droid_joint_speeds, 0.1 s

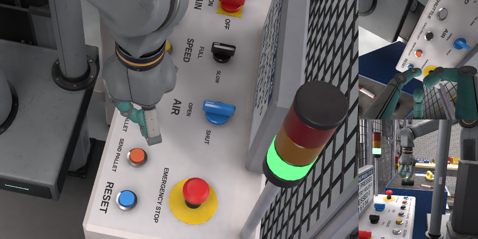R joints -77 0 114 -22 78 -35, 136 329 1095, 0 0 -100, 0 100 0, 10, tips 0 0 147, 16 10 108, -17 10 108. Torso joints 483. Camera 534 404 1781, -51 -2 -86, -18 98 8

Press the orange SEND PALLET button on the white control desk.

done
